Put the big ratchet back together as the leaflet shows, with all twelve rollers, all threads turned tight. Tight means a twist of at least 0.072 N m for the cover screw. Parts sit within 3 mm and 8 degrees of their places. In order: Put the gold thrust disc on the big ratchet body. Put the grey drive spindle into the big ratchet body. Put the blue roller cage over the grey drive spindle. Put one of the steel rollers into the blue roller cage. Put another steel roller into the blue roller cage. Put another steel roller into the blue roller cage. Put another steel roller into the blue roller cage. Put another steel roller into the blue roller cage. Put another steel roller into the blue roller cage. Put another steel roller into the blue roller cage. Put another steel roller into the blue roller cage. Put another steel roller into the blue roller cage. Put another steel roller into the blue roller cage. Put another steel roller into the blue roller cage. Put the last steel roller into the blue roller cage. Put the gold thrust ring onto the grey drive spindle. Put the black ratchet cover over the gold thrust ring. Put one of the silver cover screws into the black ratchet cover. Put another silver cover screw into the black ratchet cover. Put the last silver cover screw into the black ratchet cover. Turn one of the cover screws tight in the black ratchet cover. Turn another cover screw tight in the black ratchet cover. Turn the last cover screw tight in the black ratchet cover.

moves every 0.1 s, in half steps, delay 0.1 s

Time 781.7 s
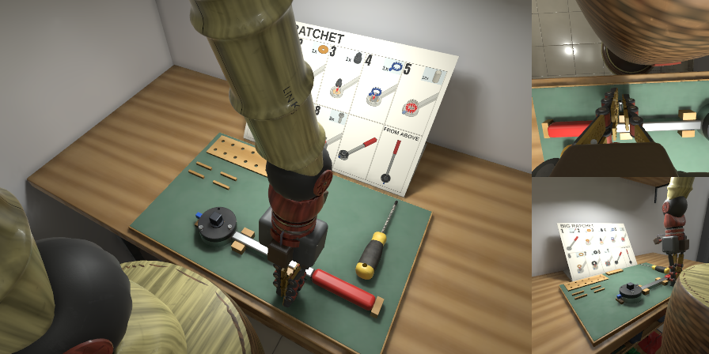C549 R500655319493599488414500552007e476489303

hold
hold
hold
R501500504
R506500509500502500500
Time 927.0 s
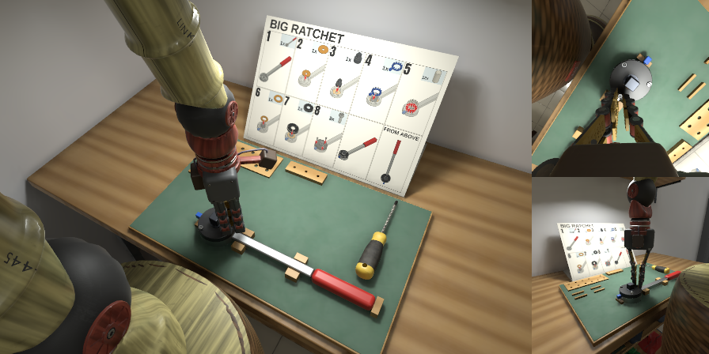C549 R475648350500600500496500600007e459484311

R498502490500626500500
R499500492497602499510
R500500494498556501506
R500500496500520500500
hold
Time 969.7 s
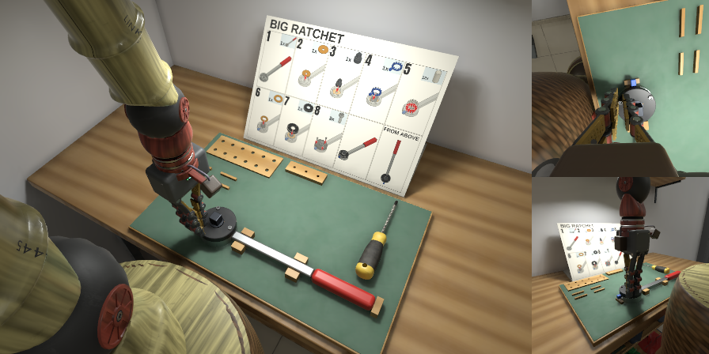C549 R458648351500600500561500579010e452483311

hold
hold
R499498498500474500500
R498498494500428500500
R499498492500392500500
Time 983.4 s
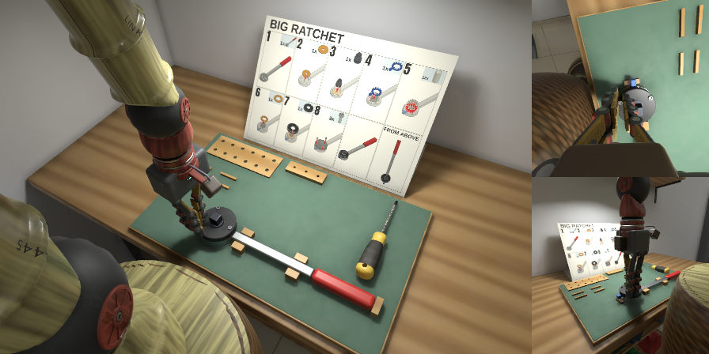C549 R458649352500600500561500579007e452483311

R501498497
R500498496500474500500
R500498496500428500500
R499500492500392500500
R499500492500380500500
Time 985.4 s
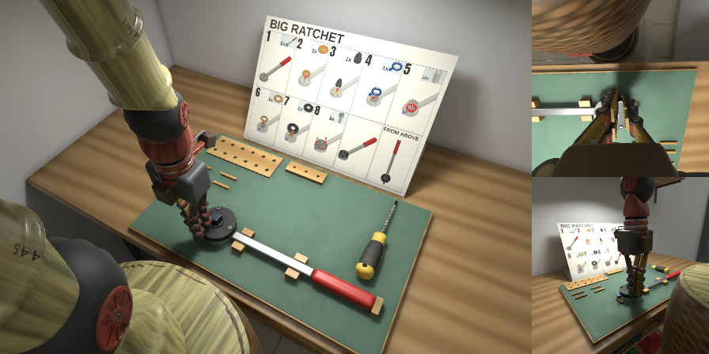C549 R458649349500600500413500550008e452483310

R498498501500572500500
R497498503500608500500
R498498505500622500500
R500498504500624500500
R500498504499626498500
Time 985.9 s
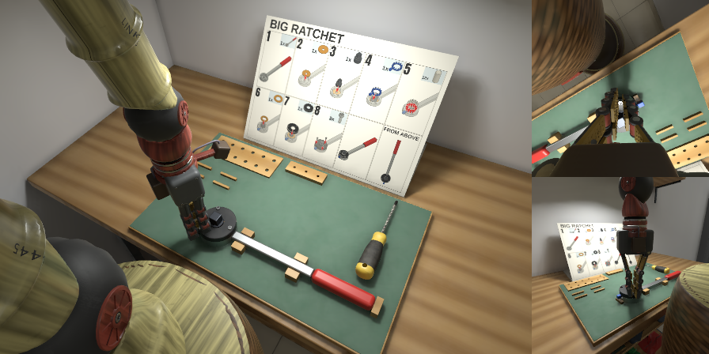C549 R457649350500600500458500591007e452483310

R501498504499624498500
R503498503500624500500
R503498501500598500510
R502498499500552500507
R501498497500516500500
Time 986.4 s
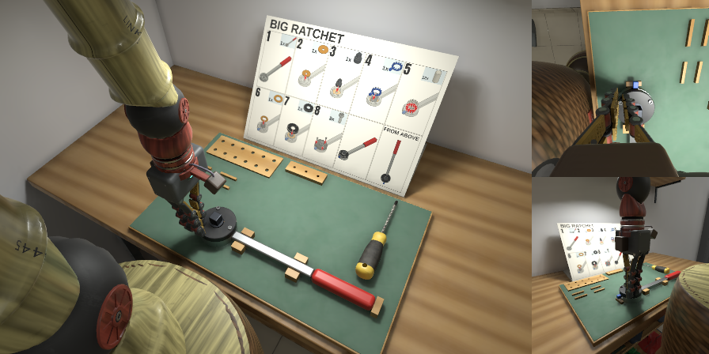C549 R457649351500600500555500583007e452483311

hold
hold
hold
R501498497500474500500
R500500494500428500500
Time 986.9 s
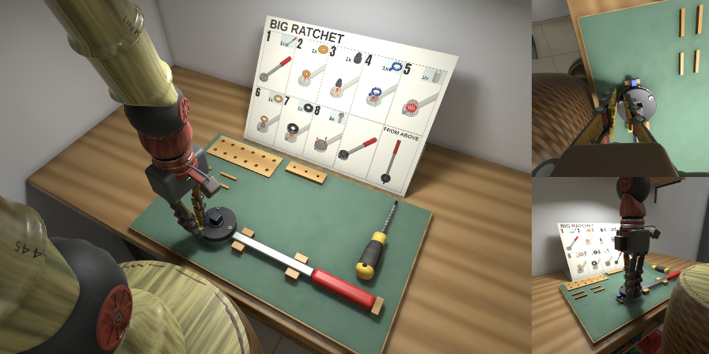C549 R457648351500600500561500579014e452483311

R499500492500392500500
R498500490500378500500
R500500489500376500500
R501500491500376500500
R503500490500378500500
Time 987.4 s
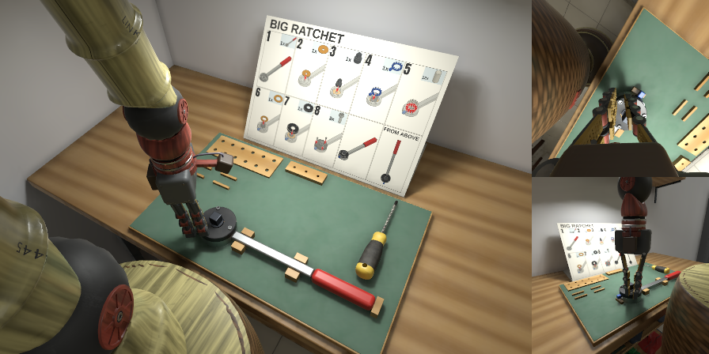C549 R457648350500600500482500598014e452483310

R505500491499378503500
R505500491499402503486
R502500495500446500500
hold
hold
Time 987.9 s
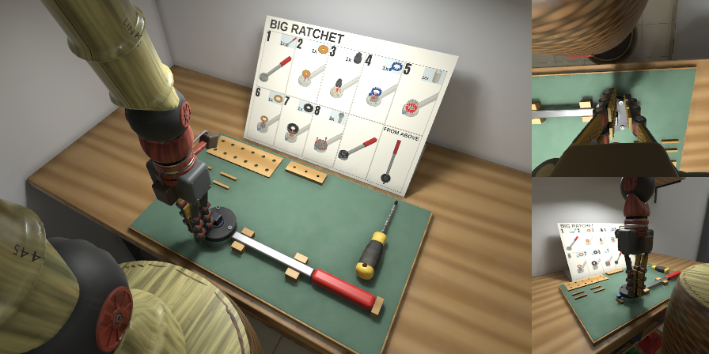C549 R458648349500600500414500551014e452483309

hold
hold
hold
hold
R500498500500526500500
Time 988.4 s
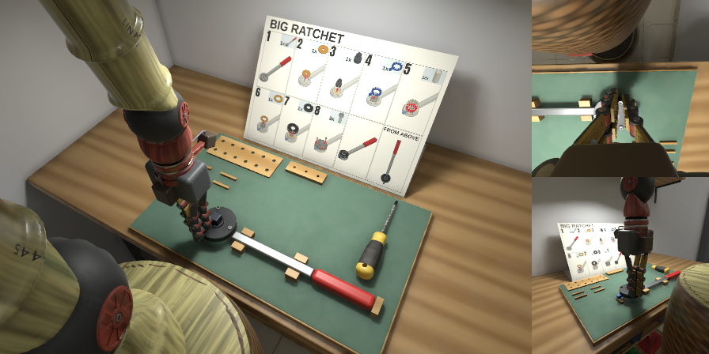C549 R458649349500600500413500550008e452483310

R499498503500572500500
R497498503500608500500
R498498505500622500500
R500498504500624500500
R500498504500624500500
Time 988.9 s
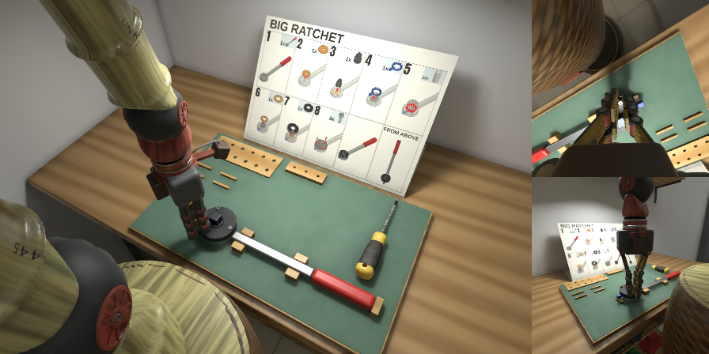C549 R457649350500600500458500591007e452483310

R501498504499624498500
R503498503499624498500
R503498501500598500510
R504498499500554500507
hold
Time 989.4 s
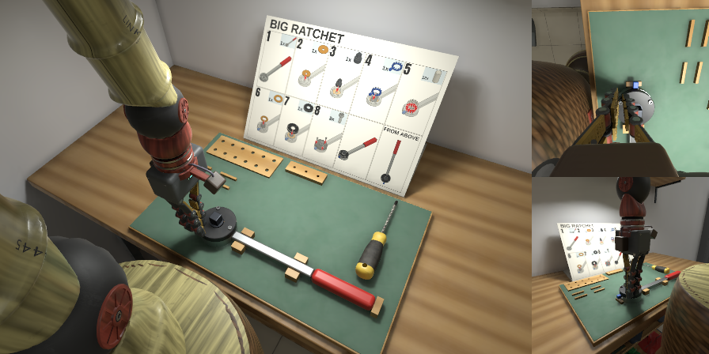C549 R457649351500600500555500583007e452483311

hold
hold
hold
R501500497500474500500
R500500494500428500500
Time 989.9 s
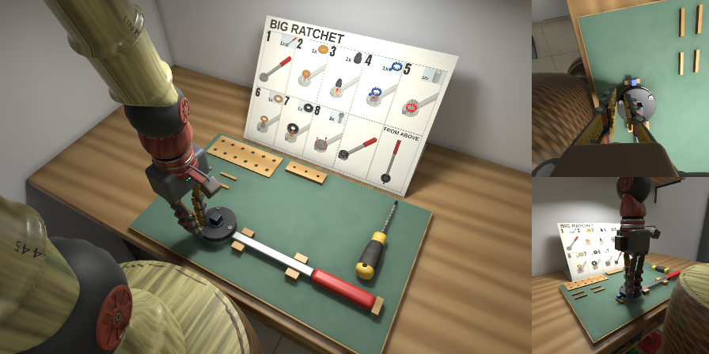C549 R458648351500600500561500579014e452483311

R499500492500392500500
R496500491500378500500
R499500492500376500500
R501500491498376501500
R503500490498376501500
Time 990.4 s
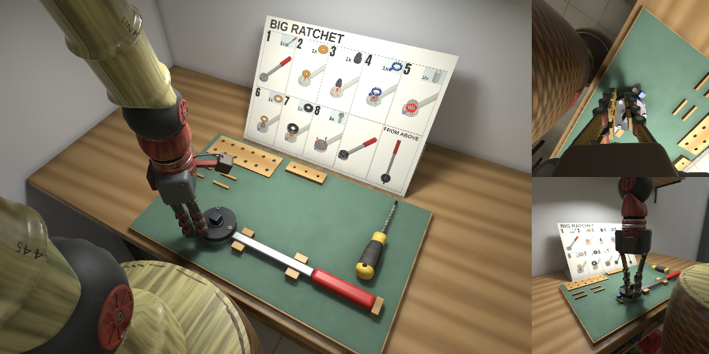C549 R457648350500600501483499599014e452483310

R505500491498376501500
R505500491501402502500
R502500493500448500500
R500500496500484500500
hold
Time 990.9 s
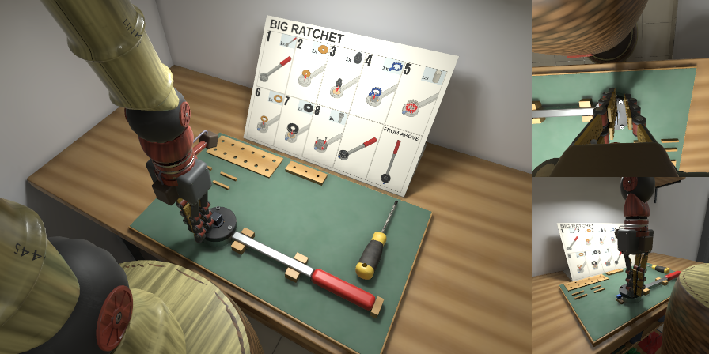C549 R458648349500600500414500551014e452483310

hold
R500500500500502500493
R500500500501502502493
R502500499501500502493
hold
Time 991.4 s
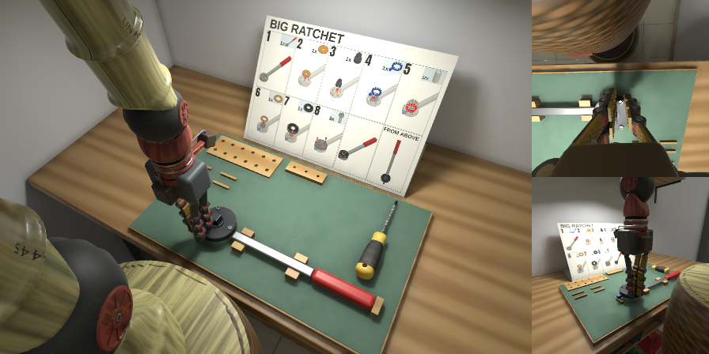C549 R458648349500600500413500550014e452483310

R499500498500500500488
hold
hold
hold
R499500498500510500500
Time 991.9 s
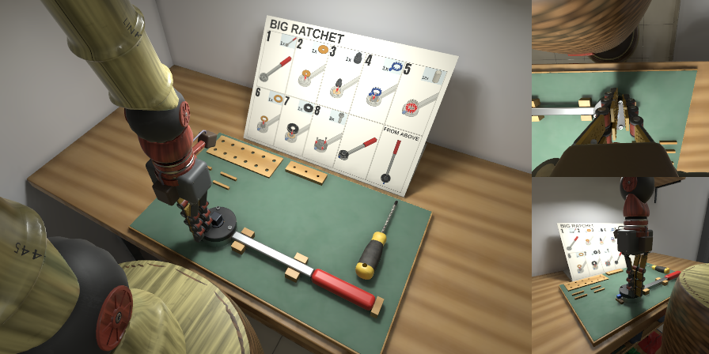C549 R458648349500600500413500549008e452483310

R498500501500550500500
R496500501500592500500
R497500503500618500500
R497500503500624500500
R500498504500626500500
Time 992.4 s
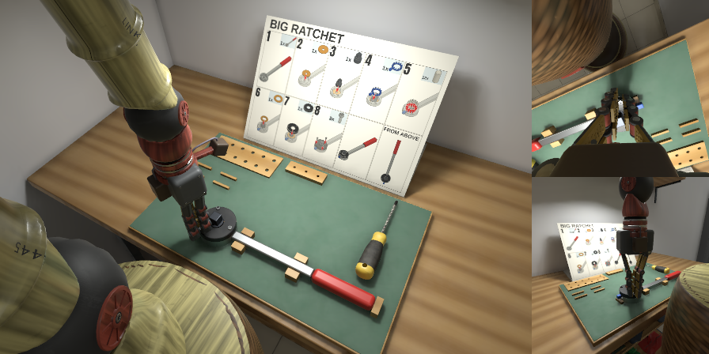C549 R458649350500600500448500586007e452483310

R500498504500626500500
R501498504499626498500
R503498503499616498510
R503498501500576500506
R501498497500532500500
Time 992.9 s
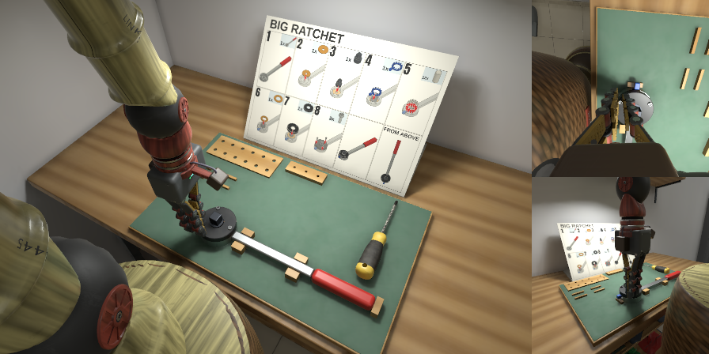C549 R458648351500600500549500587007e452483311

hold
R501500497500492500500
R500500496500452500500
R500500494500408500500
R497500493501382502500
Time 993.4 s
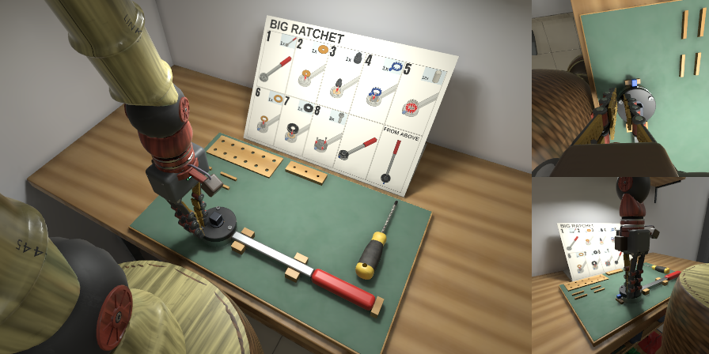C549 R458648351500600500552500585014e452483311

R498500490501376502500
R500500489500376500500
R503500490500376500500
R503500490500376500500
R505500491499384503487
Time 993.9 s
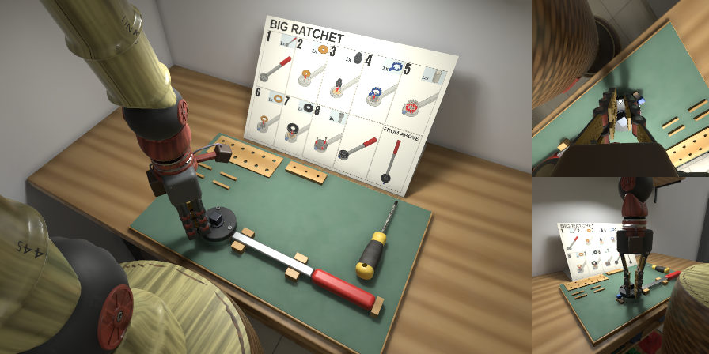C549 R458648350500600500453500588013e452483310

R503500492498424501500
R502500495500468500500
hold
R500500500
hold
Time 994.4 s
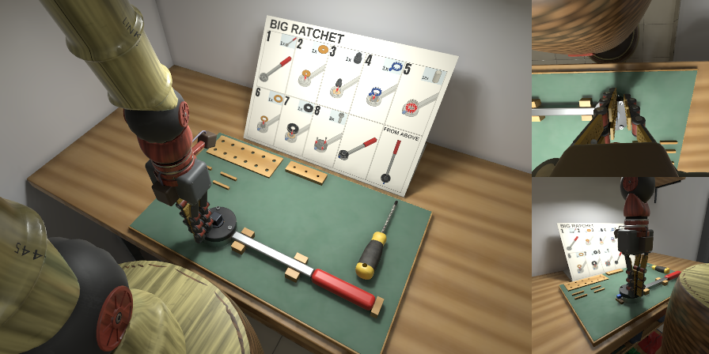C549 R458648349500600500413500550010e452483310

hold
hold
hold
hold
R502500499500510500500
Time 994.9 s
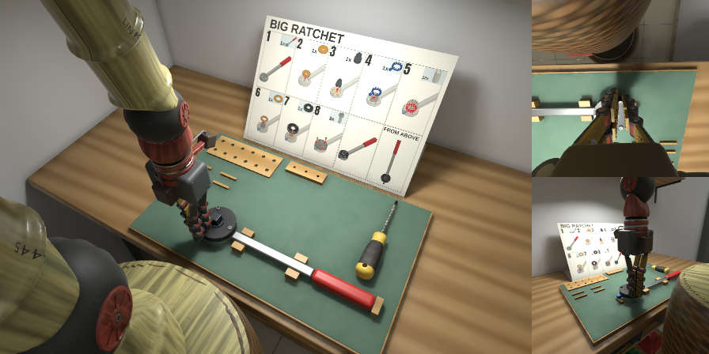C549 R458649349500600500413500550007e452483310

R500500500500548500500
R497500503500592500500
R498500505500618500500
R498498505500626500500
R500498504502626499500
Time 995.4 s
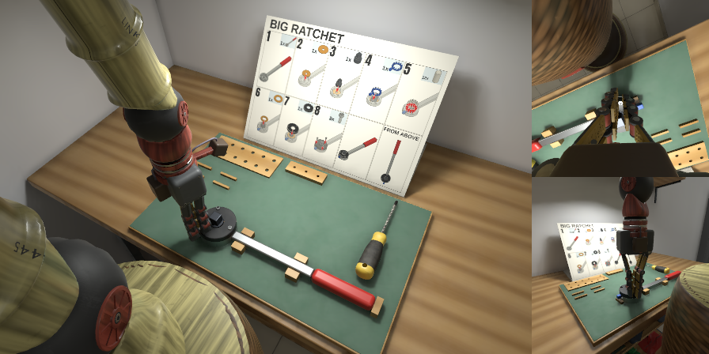C549 R457649349500600500448500585007e452483311

R501498504499626498500
R503498503499624498500
R503498503500616500510
R504498500500578500506
R503498497500534500500
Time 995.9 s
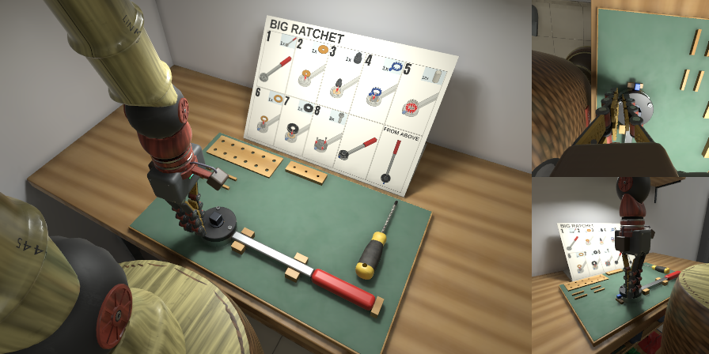C549 R457648351500600500548500588007e452483311

hold
hold
R501500497
R502500499500494500500
R501500497500454500500
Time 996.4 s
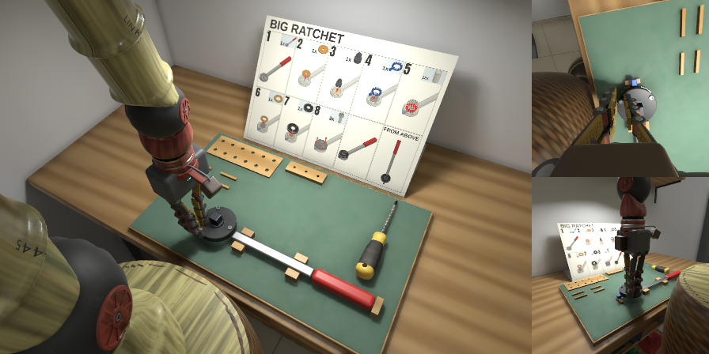C549 R458648351500600500561500579013e452483311

R500500494500408500500
R499500492500382500500
R498500490500378500500
R499500492500378500500
R501500491500376500500
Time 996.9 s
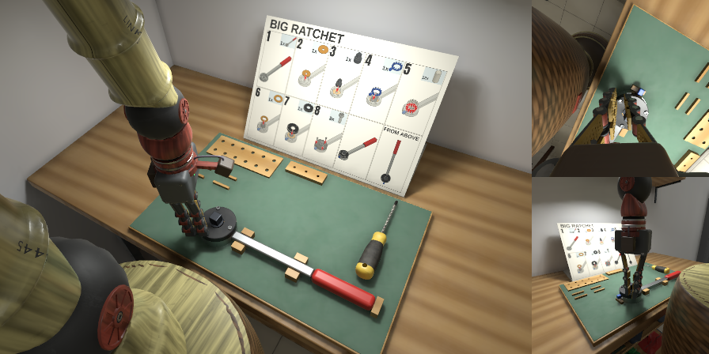C549 R458648350500600500493500600014e452483310

R503500492501376502500
R505500491499384503487
R503500492498424501500
R501500497500468500500
hold
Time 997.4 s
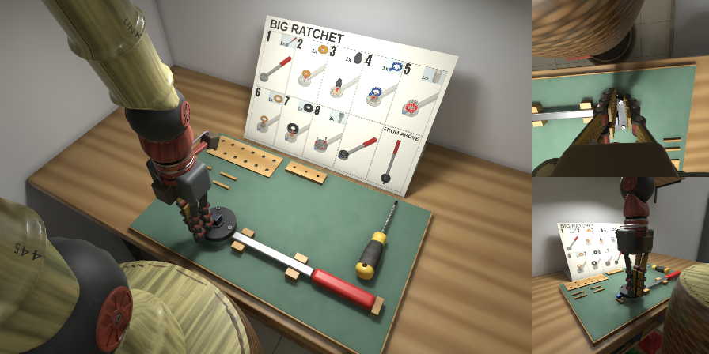C549 R458648349500600499415500552014e452483310

R501500502
hold
hold
hold
R502500499502508499500
